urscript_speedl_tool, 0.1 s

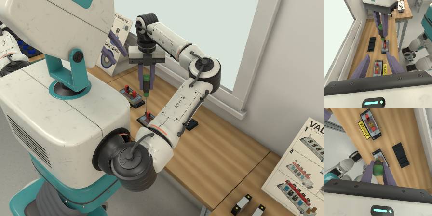R -26 652 861, 0 100 0, 99 0 12, 29. L -146 606 989, 65 64 -41, -58 7 -81, 60. Base. Camera 844, 4 66 75, 100 -6 0

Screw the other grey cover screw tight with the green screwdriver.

speedl(in_tool([0.000, 0.000, 0.000, -0.01, 0.00, -2.23]), a=5) # right
rq_move(255) # right
speedl(in_tool([0.000, 0.000, 0.000, 0.00, 0.00, 0.00]), a=5) # left
rq_move(136) # left
set_base([0.000, 0.000, 0.00])
